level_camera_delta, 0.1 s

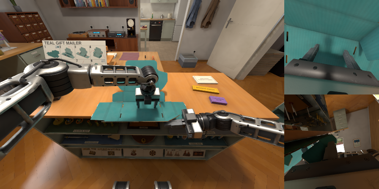R 109 375 222, -96 26 7, -8 0 -100, 0. L 25 395 349, 0 99 15, 100 0 1, 79. Base. Head 0 42. Camera 416, 0 67 75, 100 0 0

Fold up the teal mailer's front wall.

R497482534500499492500 L498516497498499500501 B500500500 E501499
